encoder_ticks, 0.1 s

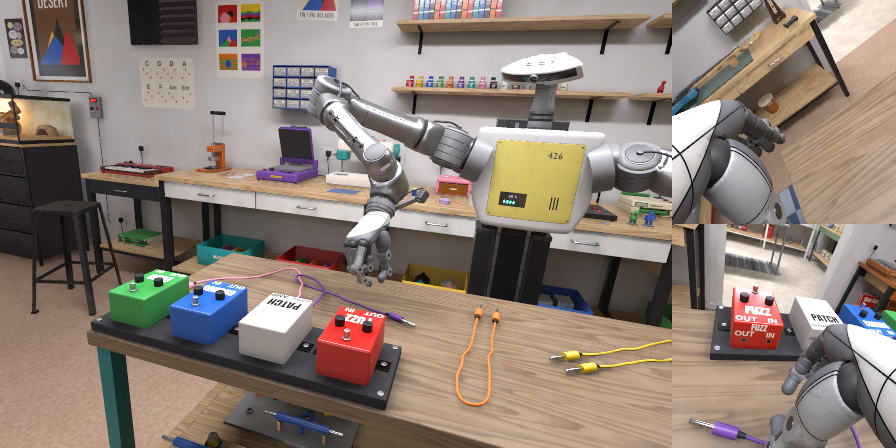R joints 98 85 -109 120 -130 49 -70, 584 -326 71, 18 26 -95, 88 -48 4, 12, tips 16 31 122, 18 71 124, 7 47 80, -11 43 71. L joints 45 76 -8 127 76 -99 51, 559 377 287, 0 0 -100, -100 0 0, 104, tips 9 10 133, 25 -112 135, 6 -113 135, -11 -113 131. Torso joints 664. Base. Camera 1285 -190 382, -92 -30 -26, -32 95 5
3164,3016,804,3409,574,2600,1253,12,16,31,122,18,71,124,7,47,80,-11,43,71,2560,2918,1956,3498,2908,921,2623,104,9,10,133,25,-112,135,6,-113,135,-11,-113,131,664,0,0,2048

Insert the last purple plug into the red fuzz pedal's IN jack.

3152,3017,795,3405,590,2535,1188,12,17,31,123,18,71,124,7,47,79,-11,44,71,2561,2917,1954,3497,2907,921,2623,104,9,10,133,25,-112,135,6,-113,135,-11,-113,131,664,0,0,2048
